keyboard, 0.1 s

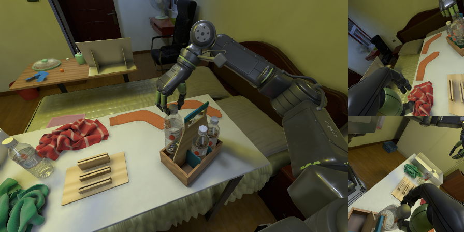R -5 311 370, 2 100 -2, -89 0 -46, 24, tips 15 25 124, 24 65 125, 6 63 125, -10 43 56, -22 42 51. L -504 215 307, 6 99 11, -52 13 -84, 23, tips 15 -28 124, 24 -65 126, 6 -66 126, -10 -41 66, -22 -39 59. Base. Camera 1433, 0 68 73, 100 0 0

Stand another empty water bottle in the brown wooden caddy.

R> f12 x15
